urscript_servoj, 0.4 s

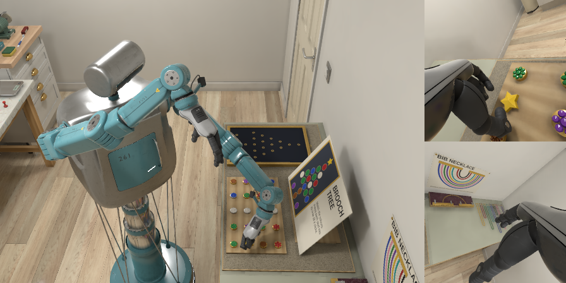R joints 122 -16 -54 37 55 -106 46, 505 56 621, 0 0 -100, 100 0 0, 96, tips 15 -12 123, 21 106 124, 4 106 125. L joints 45 24 -33 50 75 -72 -77, 528 230 44, 0 0 -100, -25 97 0, 23, tips 16 -21 106, 17 -73 107, 6 -44 74. Torso joints 457. Base. Camera 1201 -436 1386, -61 45 -65, 61 79 -3
servoj([2.1293, -0.2715, -0.9449, 0.6532, 0.9553, -1.8522, 0.7971]) # right
rq_move(0) # right
set_thumb([0.015, -0.012, 0.123]) # right
set_index([0.021, 0.106, 0.124]) # right
set_middle([0.004, 0.106, 0.125]) # right
servoj([0.7808, 0.4167, -0.5689, 0.8669, 1.3039, -1.2510, -1.3477]) # left
rq_move(195) # left
set_thumb([0.016, -0.021, 0.106]) # left
set_index([0.017, -0.073, 0.107]) # left
set_middle([0.006, -0.044, 0.074]) # left
set_torso([0.457])
set_base([0.000, 0.000, 0.0000])

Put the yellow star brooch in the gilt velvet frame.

servoj([0.7779, 0.4125, -0.5682, 0.8541, 1.3044, -1.2442, -1.3598]) # left
rq_move(194) # left
set_thumb([0.016, -0.020, 0.106]) # left
set_index([0.016, -0.073, 0.107]) # left
set_middle([0.006, -0.044, 0.075]) # left
